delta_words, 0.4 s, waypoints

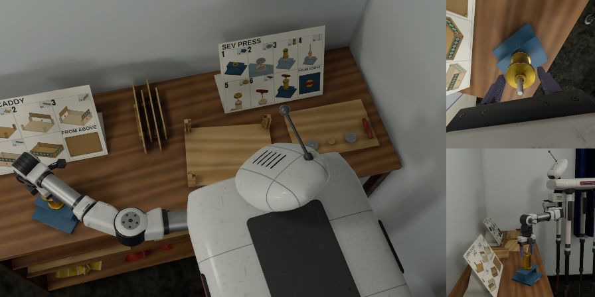R -519 1542 574, 1 100 1, 73 0 -68, 67. Base. Camera 1714, 4 90 44, 100 -4 0

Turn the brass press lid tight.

R right 0 tipnear 1 ccw 46 B500500500
